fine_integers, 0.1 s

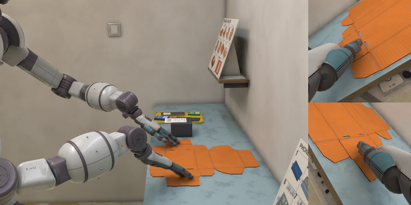R 681 -255 754, -3 -3 -100, 94 33 -4, 35, tips 72 128 91, 37 175 123, 6 191 124. L 711 168 754, -3 0 -100, -98 18 3, 34, tips 73 -128 92, 37 -174 124, 6 -191 124. Base. Camera 504 -1457 1388, 14 96 -24, 99 -15 -3
68075,-25541,75395,-18089,-25623,664,3452,7200,12807,9149,3728,17491,12283,614,19108,12373,71081,16796,75397,19952,-23953,-331,3412,7275,-12783,9153,3727,-17396,12391,599,-19073,12443,0,0,0

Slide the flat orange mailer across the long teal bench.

67959,-25581,75210,-18050,-25591,761,3248,7210,12800,9153,3709,17589,12141,617,18927,12596,70913,16794,75150,19890,-23894,-478,3350,7334,-12735,9184,3771,-17704,11901,627,-18886,12647,3,-8,-1
